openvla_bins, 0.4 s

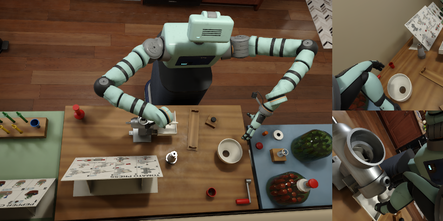R -12 57 1324, 14 59 80, -9 -79 60, 47, tips 13 10 104, 18 69 105, 3 69 106. L 379 76 1266, -35 30 89, 29 -87 40, 81, tips 12 25 95, 18 -104 95, 4 -104 97. Base. Camera 2173, 12 -38 -92

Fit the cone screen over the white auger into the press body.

135 103 89 128 128 128 147 128 128 128 128 128 128 128 128 128 74 148 128 121 144 141 255 128 122 132 128 142 133 128 141 132 128 128 128
